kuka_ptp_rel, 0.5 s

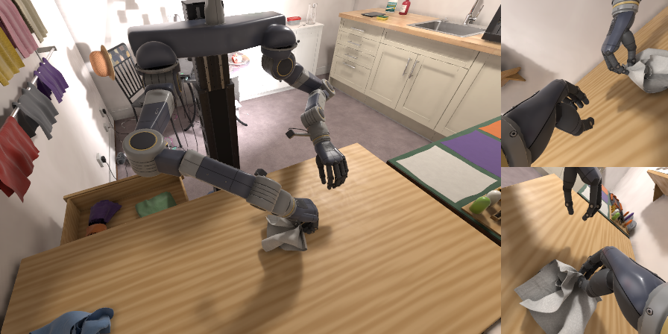R joints 14 80 -97 58 117 -51 -55, 552 51 840, 0 5 -100, 8 100 5, 2, tips 16 40 123, 21 57 125, 4 57 125, -13 53 121, -27 55 109. L joints 90 53 -113 124 6 -44 49, 470 208 872, 42 -7 -90, -90 13 -43, 29, tips 15 -25 124, 21 -69 125, 4 -69 125, -13 -69 122, -28 -71 110. Torso joints 530. Base. Camera 879 -232 1449, -69 27 -67, 39 92 -3

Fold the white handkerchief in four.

R: PTP_REL {A1 -4.76, A2 -2.28, A3 0.24, A4 -6.18, A5 0.57, A6 0.86, A7 -2.45}
R: GRIP(0.0)
L: PTP_REL {A1 -0.12, A2 0.14, A3 0.20, A4 0.14, A5 0.21, A6 -0.17, A7 0.00}
L: GRIP(29.0)
SET_torso({t1 -1.2})
